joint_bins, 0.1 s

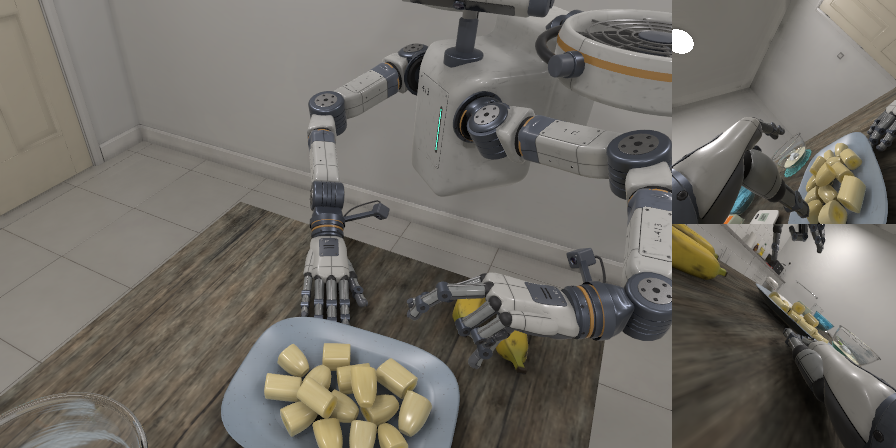R joints 78 -16 -99 60 74 -19 10, 410 328 720, 11 39 -92, 24 88 40, 28, tips 55 104 75, 26 140 101, 5 153 102, -17 142 101, -40 123 85. L joints 56 114 -77 66 18 64 76, 343 573 917, 72 -15 -68, -63 27 -73, 96, tips 15 13 123, 24 -106 124, 7 -106 125, -10 -40 66, -21 -39 59. Torso joints 361. Camera 589 928 1390, -23 -77 -60, -96 28 0

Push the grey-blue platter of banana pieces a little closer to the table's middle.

123 133 134 135 117 123 131 82 128 128 128 128 128 128 128 128 128 128 128 128 128 128 128 128 128 127 128 128 128 127 255 128 128 128 128 128 128 128 128 128 128 128 128 128 128 128 129
